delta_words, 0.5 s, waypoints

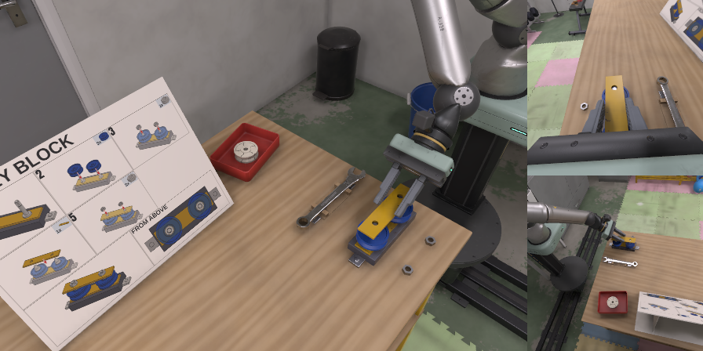R 196 575 463, -56 59 -58, -72 0 69, 33. Camera 662, -5 72 69, 100 6 0

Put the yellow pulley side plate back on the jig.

R down 12 away 1 close 9
